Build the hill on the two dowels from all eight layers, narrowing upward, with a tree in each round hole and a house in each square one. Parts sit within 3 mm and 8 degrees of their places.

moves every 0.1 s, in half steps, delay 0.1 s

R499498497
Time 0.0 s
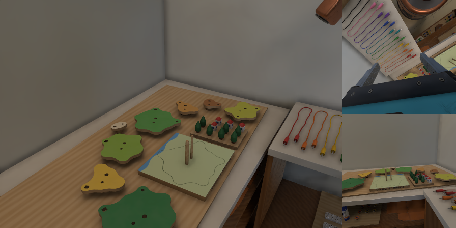C529 R623559416500600500417500444110

R493500496500502500500
R484506494500504500500
R465516488500508500500
R443528482500512500500
R415538474500518500500
R391548468500524500500
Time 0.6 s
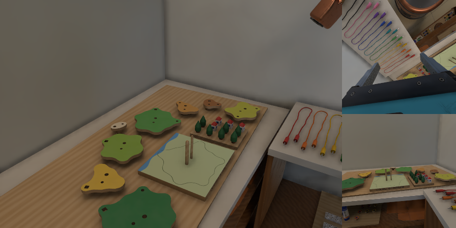C529 R618562415500600500415500448110

R371554463502530501500
R362558462502532501500
R356558460502534501500
R355558459502532501500
R353558459499534502500
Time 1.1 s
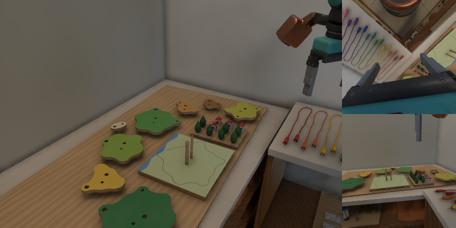C529 R591574408501600500406501467110

R355558460499532502500
R355558461500534502500
R355558459502534502500
R354558458502534502500
R355558458500534502500
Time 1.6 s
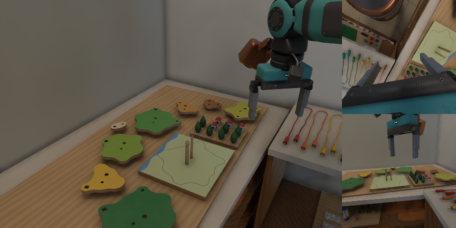C529 R556588399501600500400501495110

R353558462500532502500
R353560461500532502500
R355560460500532502500
R354558461500534502500
R358558461500534502500
